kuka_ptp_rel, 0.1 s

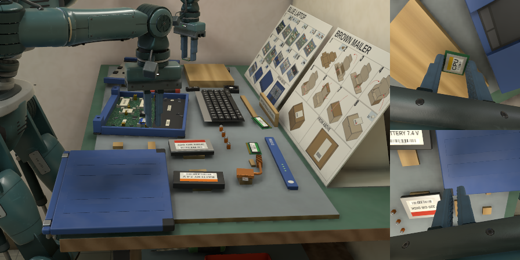R joints 87 55 -90 106 -93 87 -62, 450 -249 124, 1 0 -100, -92 -39 -1, 8. L joints 108 79 -121 97 -88 76 -111, 414 466 92, 0 1 -100, -79 62 0, 34. Torso joints 420. Base. Camera 671 -1231 506, -12 92 -37, 99 15 3

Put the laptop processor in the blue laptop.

R: GRIP(9.2)
L: PTP_REL {A1 -0.42, A2 -0.33, A3 0.56, A4 4.07, A5 -1.06, A6 0.03, A7 -3.26}
L: GRIP(22.0)
